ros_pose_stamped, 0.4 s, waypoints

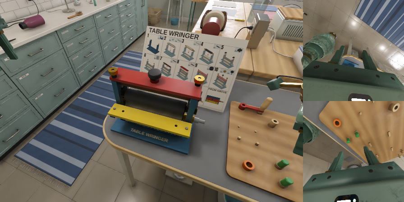R 405 -341 175, -18 -27 -94, 77 -64 4, 61. L 496 463 287, 0 1 -100, 100 5 0, 54. Base. Head 7 45. Camera 178 9 500, 70 8 -71, 12 -99 0
right_pose: {position: {x: 0.4050, y: -0.3406, z: 0.1745}, orientation: {x: 0.893, y: 0.417, z: -0.141, w: 0.087}}
right_gripper: {position: 0.0612}
left_pose: {position: {x: 0.4959, y: 0.4632, z: 0.2865}, orientation: {x: -0.689, y: -0.725, z: -0.001, w: 0.004}}
left_gripper: {position: 0.0537}
base: {forward: 0.0000, left: 0.0000, turn_left: 0.000}
head: {pan: 0.117, tilt: 0.791}

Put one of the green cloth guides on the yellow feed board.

right_pose: {position: {x: 0.4069, y: -0.3798, z: 0.1012}, orientation: {x: 0.904, y: 0.384, z: -0.174, w: 0.077}}
left_pose: {position: {x: 0.4963, y: 0.4635, z: 0.2864}, orientation: {x: -0.689, y: -0.725, z: -0.001, w: 0.005}}
base: {forward: 0.0000, left: -0.0002, turn_left: 0.000}
head: {pan: 0.118, tilt: 0.791}
